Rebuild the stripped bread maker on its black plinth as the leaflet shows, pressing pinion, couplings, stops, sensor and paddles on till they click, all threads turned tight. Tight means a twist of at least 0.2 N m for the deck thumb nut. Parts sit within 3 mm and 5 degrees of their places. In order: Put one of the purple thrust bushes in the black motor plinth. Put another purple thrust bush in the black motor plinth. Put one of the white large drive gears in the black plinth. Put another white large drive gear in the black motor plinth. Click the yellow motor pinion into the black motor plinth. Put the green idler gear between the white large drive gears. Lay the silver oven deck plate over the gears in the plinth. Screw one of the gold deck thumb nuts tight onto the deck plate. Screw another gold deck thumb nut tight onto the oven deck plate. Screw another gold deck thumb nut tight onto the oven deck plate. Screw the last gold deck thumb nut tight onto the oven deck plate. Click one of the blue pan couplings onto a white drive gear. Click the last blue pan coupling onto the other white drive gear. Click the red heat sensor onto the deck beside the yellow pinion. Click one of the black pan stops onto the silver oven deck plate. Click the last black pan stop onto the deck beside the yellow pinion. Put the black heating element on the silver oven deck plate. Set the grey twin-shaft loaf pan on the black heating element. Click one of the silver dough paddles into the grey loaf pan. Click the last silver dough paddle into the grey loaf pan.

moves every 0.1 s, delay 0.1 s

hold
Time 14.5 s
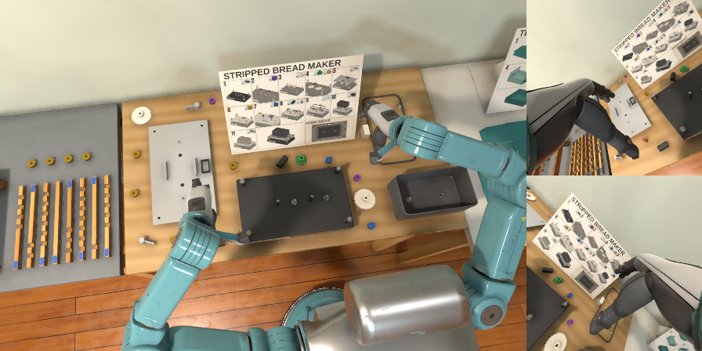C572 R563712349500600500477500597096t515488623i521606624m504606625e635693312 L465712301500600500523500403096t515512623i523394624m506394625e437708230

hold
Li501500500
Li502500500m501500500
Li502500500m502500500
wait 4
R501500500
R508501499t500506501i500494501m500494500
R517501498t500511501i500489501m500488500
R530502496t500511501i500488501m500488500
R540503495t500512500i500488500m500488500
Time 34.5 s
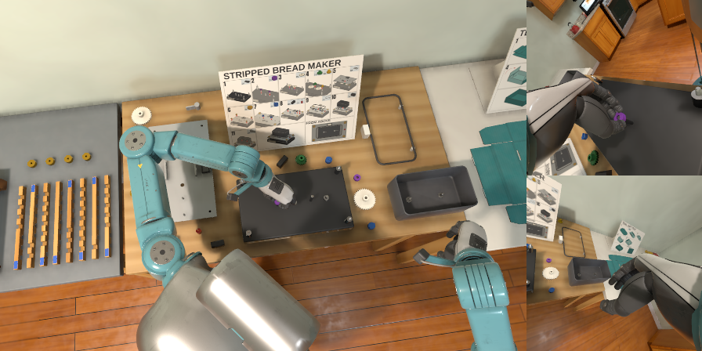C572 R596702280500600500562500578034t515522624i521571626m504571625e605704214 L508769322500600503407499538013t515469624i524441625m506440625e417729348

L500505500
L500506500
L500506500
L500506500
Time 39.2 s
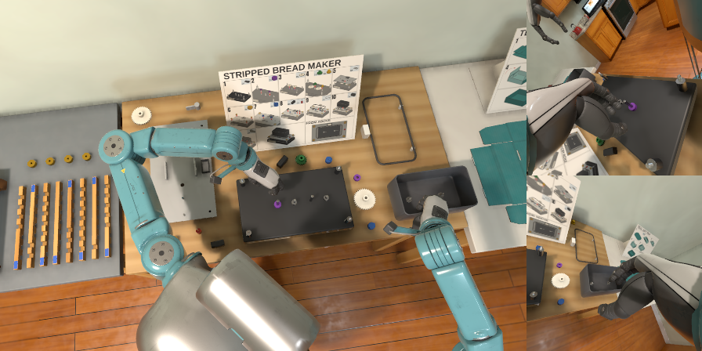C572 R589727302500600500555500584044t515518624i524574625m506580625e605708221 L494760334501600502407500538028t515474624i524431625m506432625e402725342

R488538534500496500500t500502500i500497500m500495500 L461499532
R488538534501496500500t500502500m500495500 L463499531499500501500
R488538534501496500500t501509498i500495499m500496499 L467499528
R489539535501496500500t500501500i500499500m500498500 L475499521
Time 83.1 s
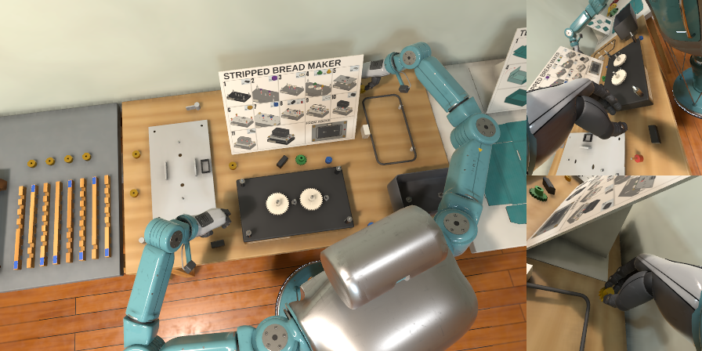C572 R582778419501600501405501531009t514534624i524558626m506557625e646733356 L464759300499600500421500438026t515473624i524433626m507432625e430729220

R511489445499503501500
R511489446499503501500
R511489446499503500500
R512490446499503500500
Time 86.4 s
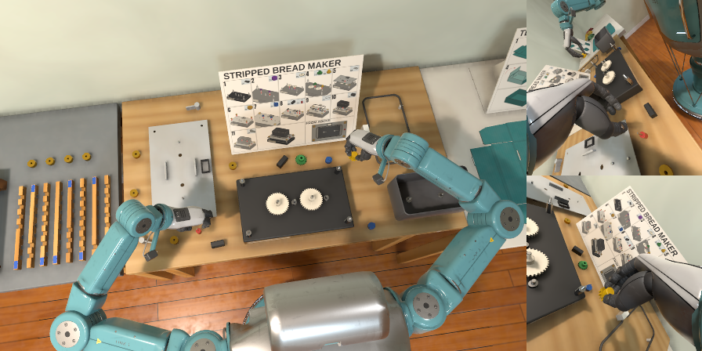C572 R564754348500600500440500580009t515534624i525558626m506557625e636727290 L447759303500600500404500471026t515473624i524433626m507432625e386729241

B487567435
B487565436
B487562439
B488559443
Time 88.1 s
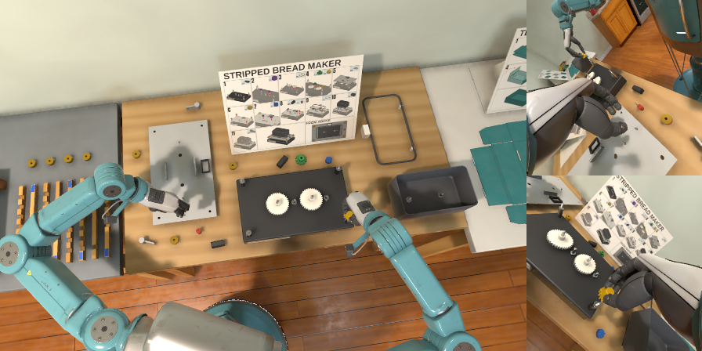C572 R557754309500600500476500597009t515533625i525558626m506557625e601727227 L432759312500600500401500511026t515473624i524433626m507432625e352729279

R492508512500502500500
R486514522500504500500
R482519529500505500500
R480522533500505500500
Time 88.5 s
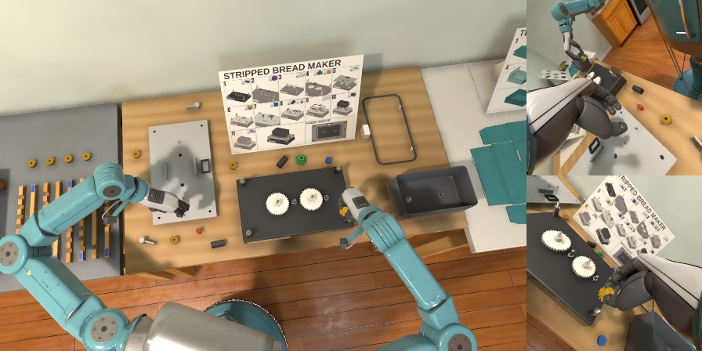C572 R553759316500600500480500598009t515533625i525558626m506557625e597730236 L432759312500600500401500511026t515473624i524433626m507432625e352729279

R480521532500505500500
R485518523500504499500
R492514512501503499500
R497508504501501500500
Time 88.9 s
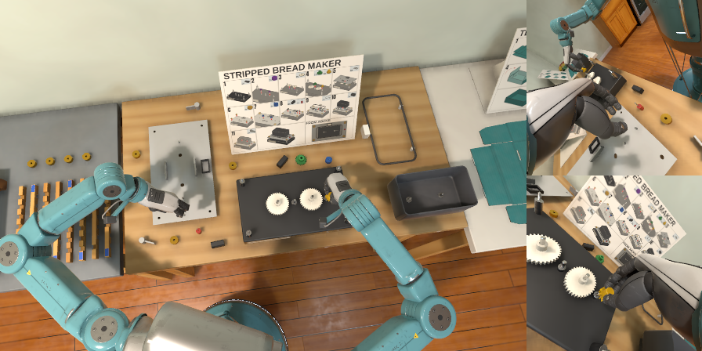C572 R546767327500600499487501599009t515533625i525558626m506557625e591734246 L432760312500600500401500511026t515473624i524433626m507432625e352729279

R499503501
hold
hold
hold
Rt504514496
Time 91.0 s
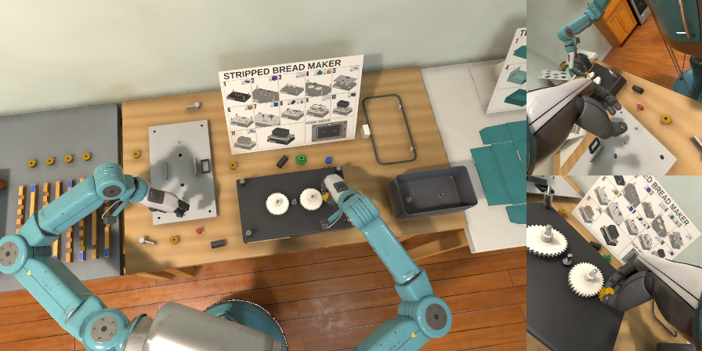C572 R546774327496600500478499597010t516533625i524558626m506557625e592737244 L432759312500600500401500511026t515473624i524433626m507432625e352729279

Rt501511497i499491497
hold
hold
R500503500t502518494i497488496m499494497
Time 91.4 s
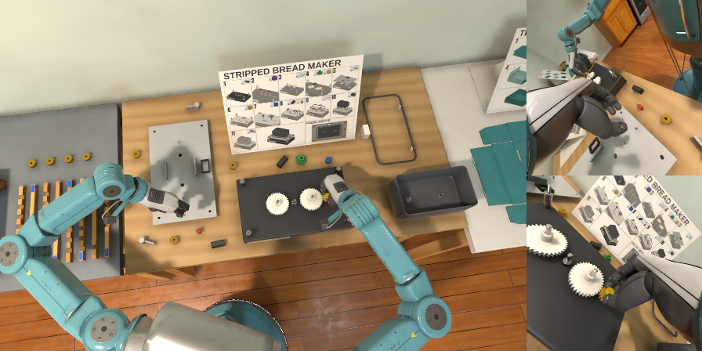C572 R546774327496600500478499597010t515533625i525558626m506557625e592737244 L432759312500600500401500511026t515473624i524433626m507432625e352729279

R500505500t503526490i496485494m499490495
R500507500t503527489i496484494
R501509500
R501511499
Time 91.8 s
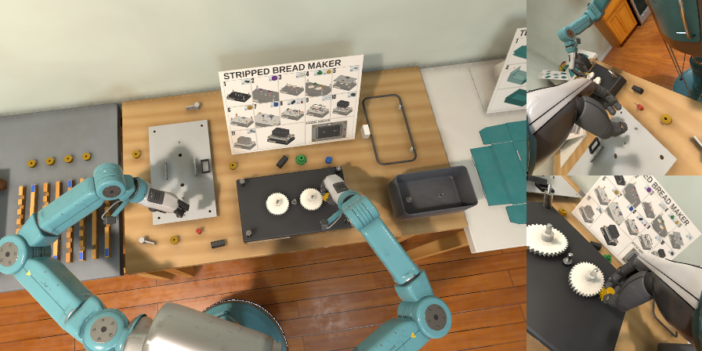C572 R546774327496600501478499597008t515534624i525557626m506556624e592738243 L432759312500600500401500511026t515473624i524433626m507432625e352729279

R501513499
hold
R501513500t503527489i496486494m500490495
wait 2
R501510499
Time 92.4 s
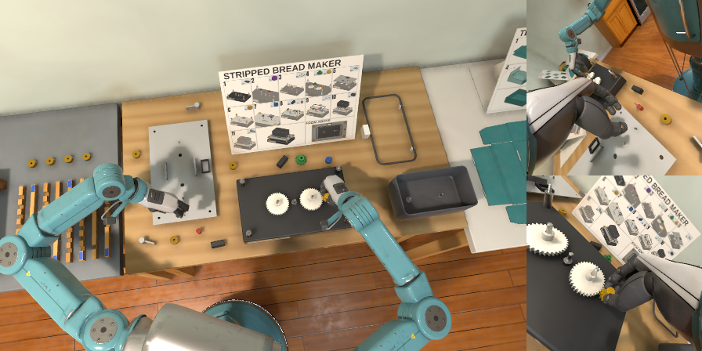C572 R546775327496600501478498597008t515534624i525556626m506556624e592738243 L432759312500600500401500511026t515473624i524433626m507432625e352729279

R501508499
R501506500
R501504500e500497501
hold
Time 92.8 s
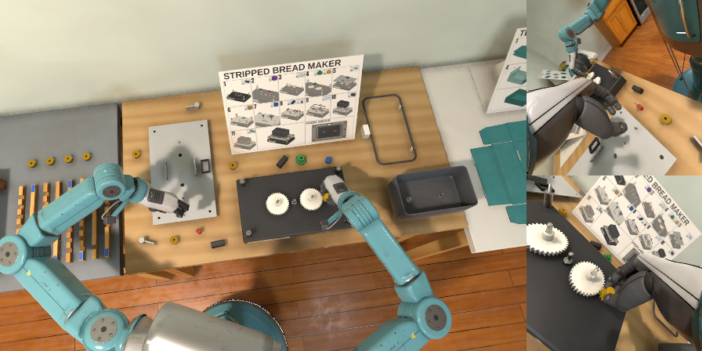C572 R546775327496600500477499597008t515534624i525557626m506557624e592737243 L432759312500600500401500511026t515473624i524433626m507432625e352730279

hold
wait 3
R500500500500500500500
hold
hold
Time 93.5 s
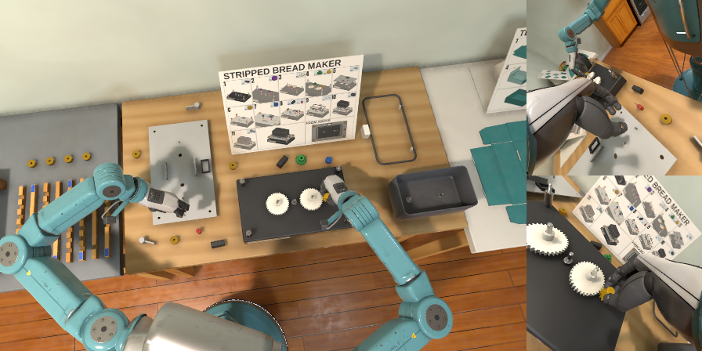C572 R546775327497600501478499597008t515534624i526557626m506557624e592737243 L432759312500600500401500511026t515473624i524433626m507432625e352730279

hold
R500501501t502516495i497491497m500493497
Rt500503499i499498499m500499499
Rt500499500i500501500m500501500
Rt500499500i500502500m500502500
Rt500499500i500502500m500502500
Rt500498500i500502500m500503500
Rt500494499i500509499m500509500
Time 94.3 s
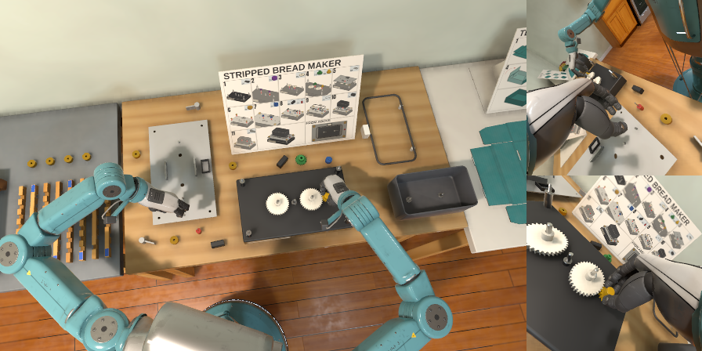C572 R546775327496600500477499597013t515531625i526560626m506559624e592737243 L432759312500600500401500511026t515473624i524433626m507432625e352729279

Rt500492499i499510499m500511501
Rt500496500i499506499m500511501
Rm500502501
Ri499499500
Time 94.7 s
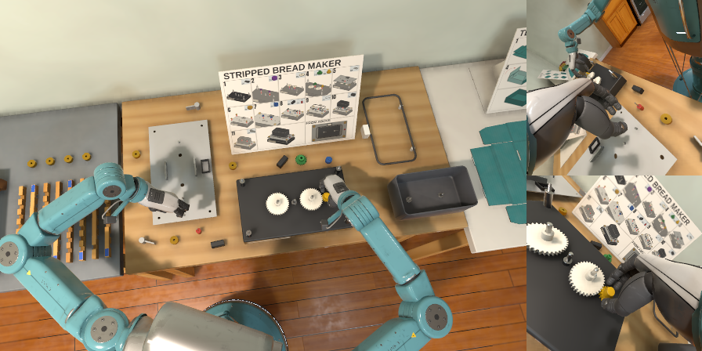C572 R546775327496600500477499597030t515525624i525568625m506570625e592737243 L432759312500600500401500511026t515473624i524433626m507432625e352729279

Rt500501500m500497500
hold
hold
R501494500t500499500i500502500m500501500
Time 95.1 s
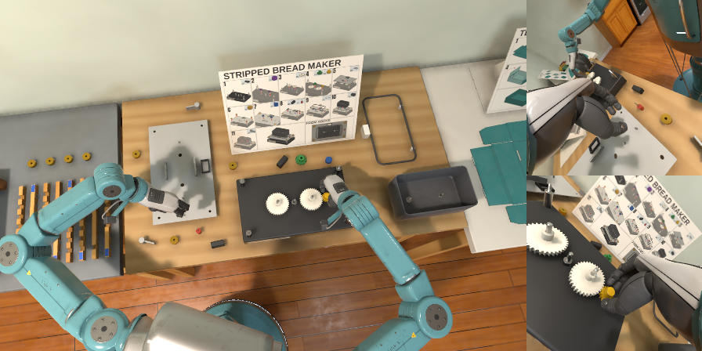C572 R546775327496600500477499597027t515526624i524567625m506568625e592737243 L432759312500600500401500511026t515473624i524433626m507432625e352729279

R500487503499500499500
R497484516
R493486531500500499500m500501500
R491494544500500499500
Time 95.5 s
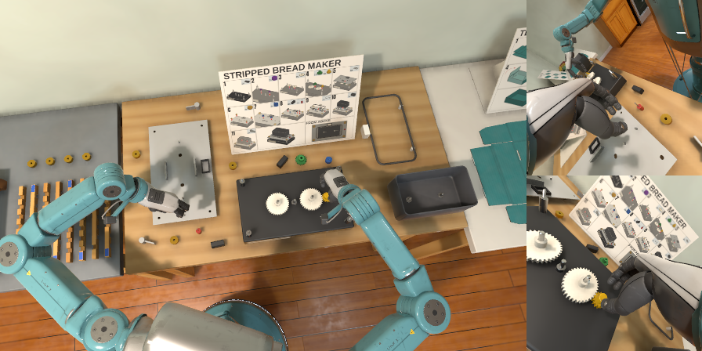C572 R545769334497600500478500597029t515525624i524569625m506569625e588735250 L432759312500600500401500511026t515473624i524433626m507432625e352729279

R489503550
R485509551500501499500
R481511549
R473513540501500498500
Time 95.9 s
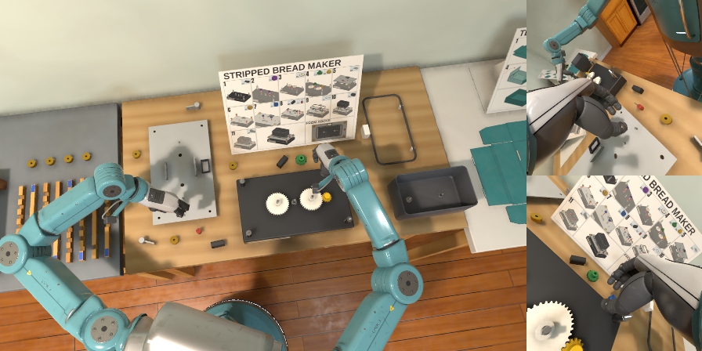C572 R539772355498600498478501598030t515525624i524569625m506569625e572734266 L432759312500600500401500511026t515473624i524433626m507432625e352729279

R467515528
R473515517
R485515509501500499500
R495510503
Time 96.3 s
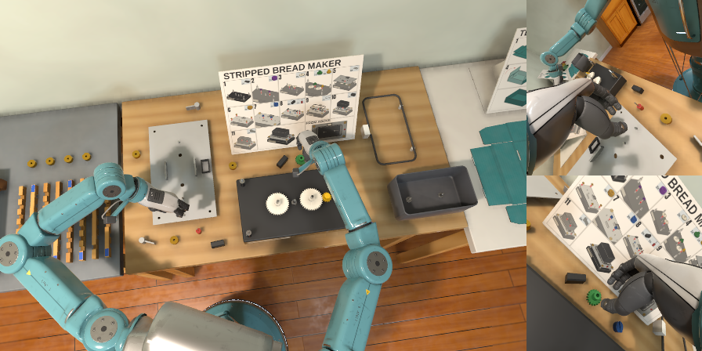C572 R528778363500600499478501597030t515525624i524569625m506569625e559735273 L432759312500600500401500511026t515473624i524433626m507432625e352729279

hold
hold
hold
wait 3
R500507501e500500500
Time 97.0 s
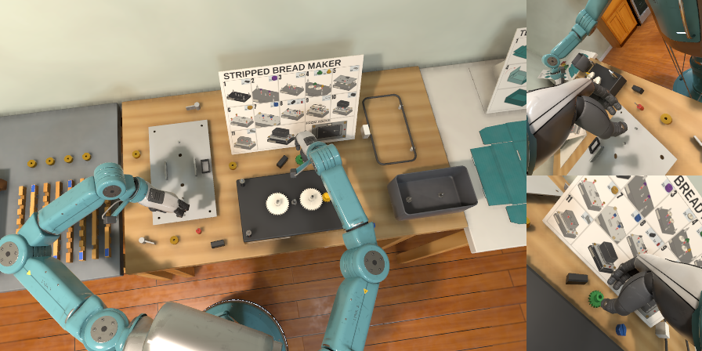C572 R528779363500600499478501597030t515525624i524569625m506569625e558736273 L432759312500600500401500511026t515473624i524433626m507432625e352729279

R500515501
R500520501
R500522501501500500500
R500517501
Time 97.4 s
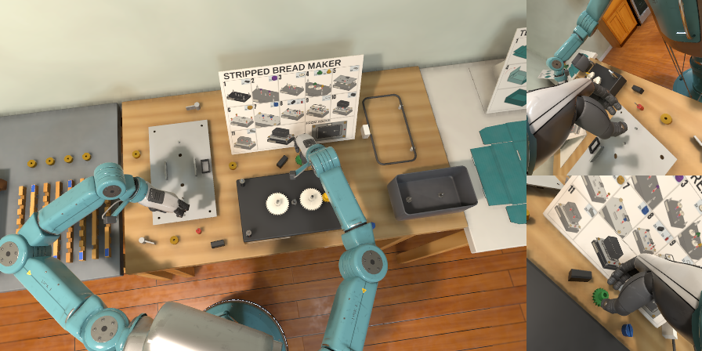C572 R528786364500600500478500597030t515525624i524569625m506569625e558739273 L432759312500600500401500511026t515473624i524433626m507432625e352730279

R500511500
R500504500
hold
hold
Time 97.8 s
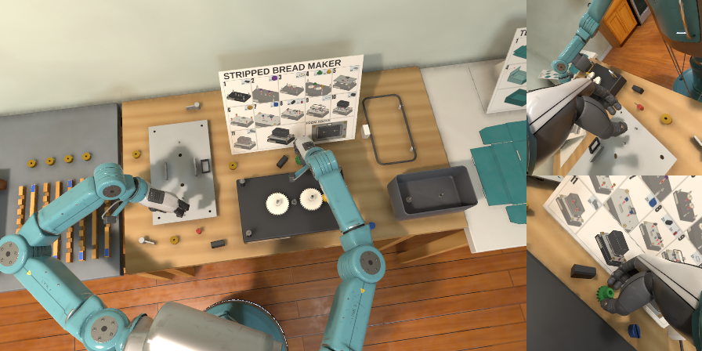C572 R528789364500600500478500597030t515525624i524569625m506569625e558740272 L432759312500600500401500511026t515473624i524433626m507432625e352730279

Rt500503500i500498500m500497500
Rt500505500i500496500m500495500
Rm500495500
Rt500504500i500496500m500495500
Rt500504500i500496500m500495500
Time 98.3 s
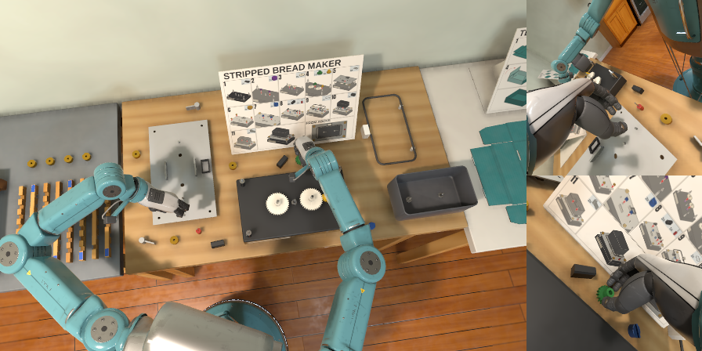C572 R528789364500600500478500597020t515530624i524565625m506564625e558740272 L432759312500600500401500511026t515473624i524433626m507432625e352730279

Rt500504500i500496500m500495500
Rt500504500i500496500m500495500
Rt500504500i500496500m500495500
Rt500499500i500496500m500499500
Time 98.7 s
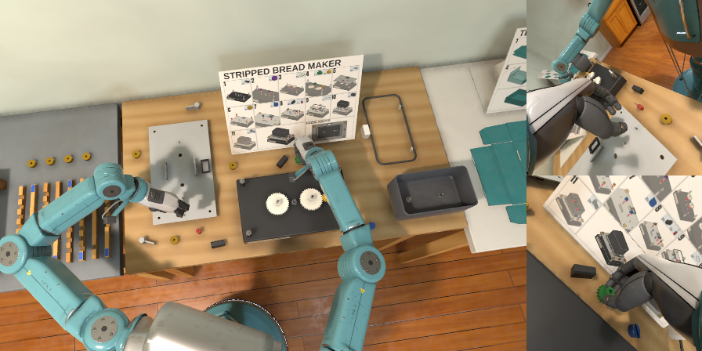C572 R528789364500600500478500597012t515533625i524561625m506559626e558740272 L432759312500600500401500511026t515473624i524433626m507432625e352730279

Rt500502499i499500500m500499499
R500501500t501508498i499498499m500497498
Rt501513496i499497498m500495497
R500499500t501510497m500496498
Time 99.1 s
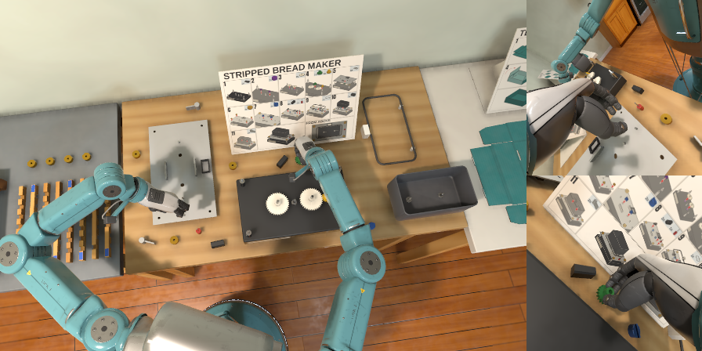C572 R528789364500600500478500597010t515534624i524561625m506558625e558740272 L432759312500600500401500511026t515473624i524433626m507432625e352730279

R500492500
R500482498500501500500t500508498i499495499m500496499
R499470489500502500500
R498463479500503500500
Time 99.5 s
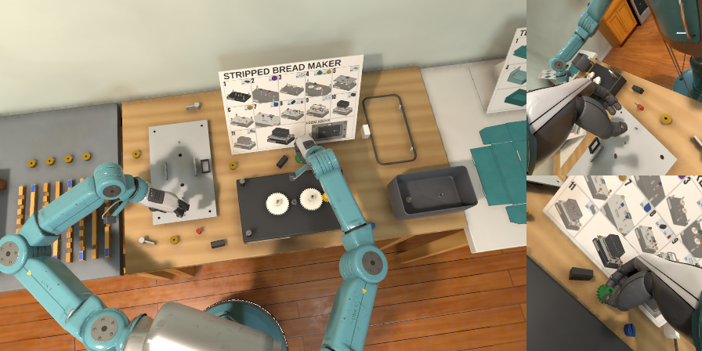C572 R528782362500600500479500598010t515535624i524561625m507558625e560737272 L432760312500600500401500511026t515473624i524433626m507432625e352730279

R496466466500504500500e532487485
R493473456500504500500t500510497m499495498e533489482
R491481449499503500500t501512496i499494498m499494497
R490485447499502500500
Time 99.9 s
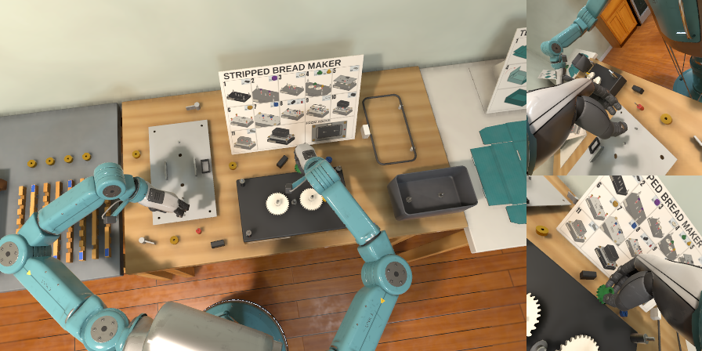C572 R525770345500600501484499599009t515535624i524560625m506558625e574733264 L432759312500600500401500511026t515473624i524433626m507432625e352729279

R490487449499502500500t501512496i499493498m500494497
R490489453499502500500
R492495466t500512496m500494498
R496502479
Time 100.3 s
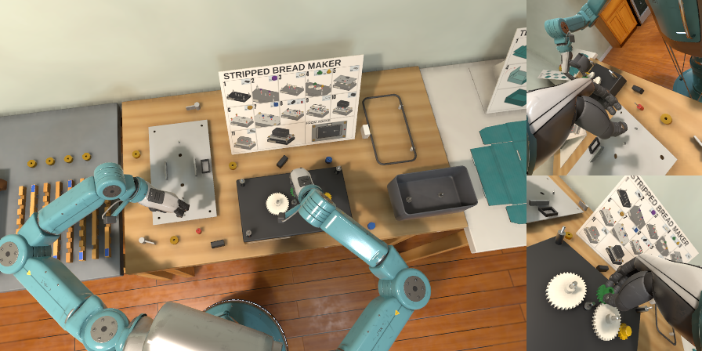C572 R521766326501600501487499599009t516535624i524560625m506557625e581733258 L432759312500600500401500511026t515473624i524433626m507432625e352729279

R498504491
R499502497t499508498i499496499m500496498
hold
hold
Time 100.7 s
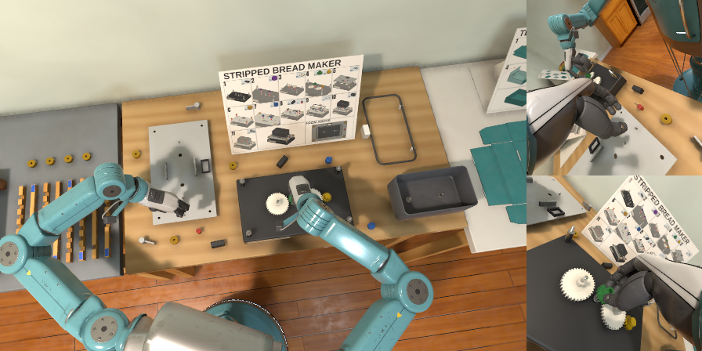C572 R521766324501600500487500599010t515534624i524560625m506558625e582734257 L432759312500600500401500511026t515473624i524433626m507432625e352729279

hold
hold
hold
R500501500500498500500
R500501500500494500500e504497497
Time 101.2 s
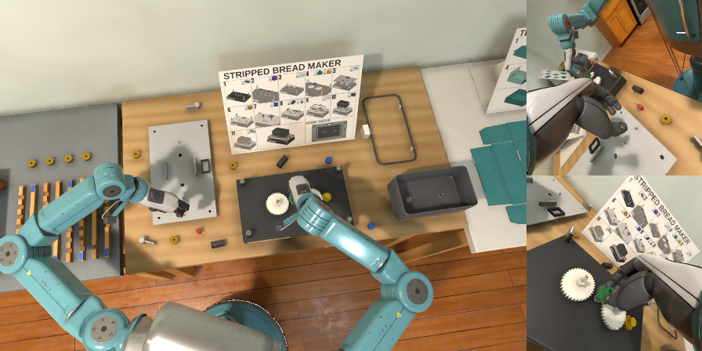C572 R520767324501600500485500599010t515534624i524560625m506558625e582734257 L432759312500600500401500511026t515473624i524433626m507432625e352729279

R501502499500490500500
R501501499500488500500
R501502499500491500500
R500504500
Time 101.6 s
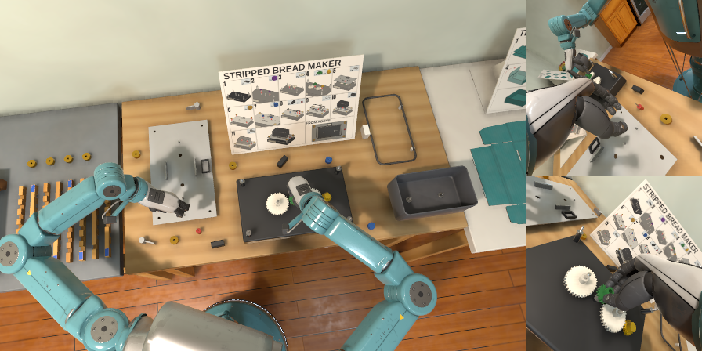C572 R521767324501600500471500596010t515534624i524560625m506558625e584733255 L432759312500600500401500511026t515473624i524433626m507432625e352730279

R500506500
R500506500
R500505500
R500505500
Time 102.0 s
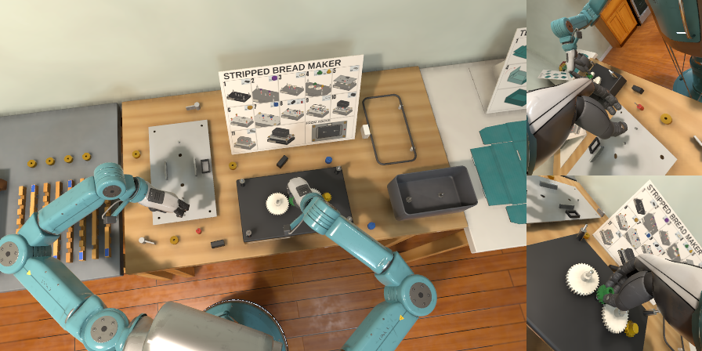C572 R521770324501600500471500596010t515534624i524560625m506558625e584735255 L432759312500600500401500511026t515473624i524433626m507432625e352730279

R500505500
R500506500
R500506500
R500506500500499500500
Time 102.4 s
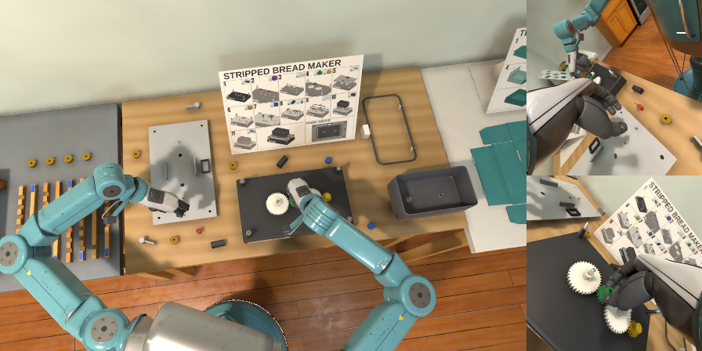C572 R521772324501600500471500596010t515534624i524560625m506558625e584736255 L432759312500600500401500511026t515473624i524433626m507432625e352730279

R500505500
R500505500
R500504500
hold
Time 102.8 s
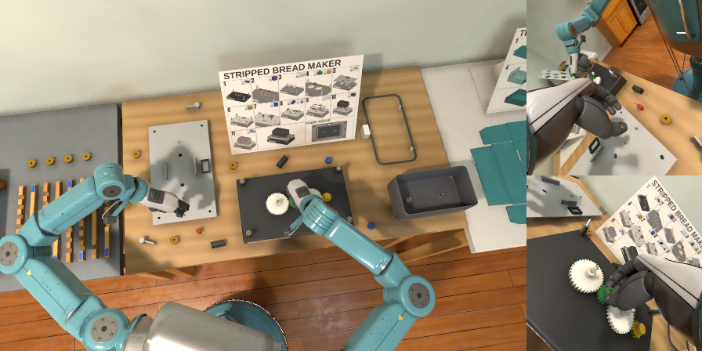C572 R521774324501600500470500595010t515534624i524560625m506558625e584737254 L432759312500600500401500511026t515473624i524433626m507432625e352730279

hold
Rt500507498i500497499m500497499
Rt500502500i500499500m500499500
Rt500499500i500501500m500501500
Rt500499500i500502500m500501500
Rt500498500i500502500m500502500
Rt500498500i500503500m500503500
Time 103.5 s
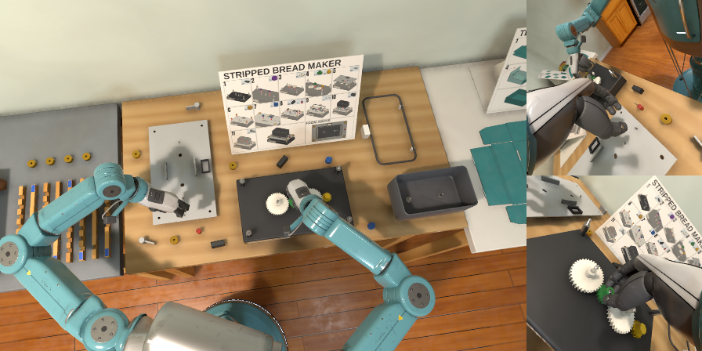C572 R521774324501600500470500595013t515533625i524562626m506559625e584737254 L432759312500600500401500511026t515473624i524433626m507432625e352730279

Rt500495500i500505500m500507500
R500500500t500494500m500507500
hold
hold
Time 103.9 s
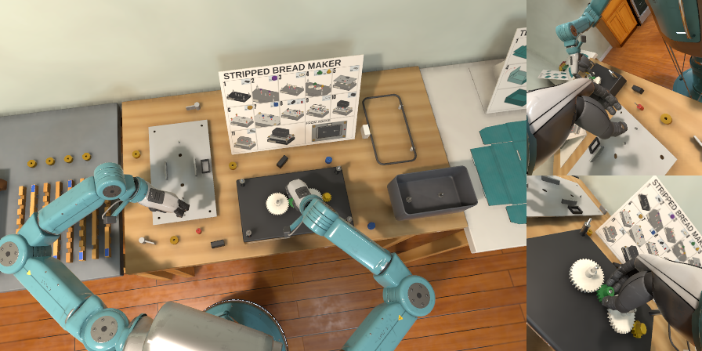C572 R521774324501600500470500595024t515527625i524566626m507566625e584737254 L432759312500600500401500511026t515473624i524433626m507432625e352730279

hold
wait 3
Lt500502500i500497500
Lt500516502i501480500m500489501
Lt499538498i500462495m499471499
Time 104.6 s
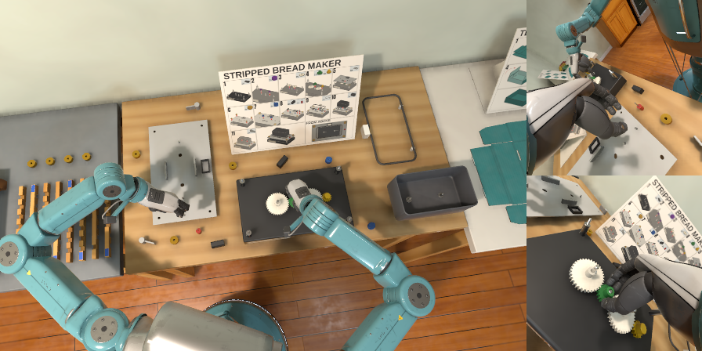C572 R521774324501600500470500595026t515526625i524567626m507567626e584737254 L432759312500600500401500511034t515477625i524427626m507430626e352730279

Lt499552488i498448484m498454492
Lt500545482i497461485m498452484
Lt500528483i498475486m498468486
Lt501512490m499482489
